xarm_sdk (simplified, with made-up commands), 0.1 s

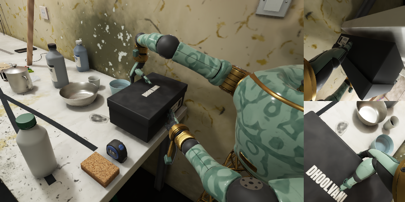R 286 -460 875, -31 57 -76, 52 -58 -63, 81, tips 13 -10 103, 18 90 104, 4 90 105. L 292 -272 855, 60 -80 7, 77 60 24, 26, tips 47 -87 62, 23 -120 80, 5 -131 83. Camera 496 181 1235, -32 -78 -54, -94 34 7
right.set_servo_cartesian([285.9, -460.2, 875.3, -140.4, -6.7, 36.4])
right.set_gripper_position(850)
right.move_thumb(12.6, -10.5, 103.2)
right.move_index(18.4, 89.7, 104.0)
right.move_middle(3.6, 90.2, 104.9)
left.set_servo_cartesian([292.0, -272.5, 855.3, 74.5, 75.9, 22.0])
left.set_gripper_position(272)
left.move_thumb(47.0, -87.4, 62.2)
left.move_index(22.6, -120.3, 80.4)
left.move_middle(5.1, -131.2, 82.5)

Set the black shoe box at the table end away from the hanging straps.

right.set_servo_cartesian([308.2, -447.8, 867.9, -139.9, -7.0, 36.4])
right.set_gripper_position(769)
right.move_thumb(12.6, -10.3, 103.3)
right.move_index(17.4, 84.6, 105.0)
right.move_middle(3.6, 84.3, 105.9)
left.set_servo_cartesian([317.2, -264.0, 848.9, 72.8, 76.0, 21.6])
left.set_gripper_position(231)
left.move_thumb(47.1, -87.6, 62.2)
left.move_index(22.8, -119.6, 81.3)
left.move_middle(3.2, -124.7, 89.8)
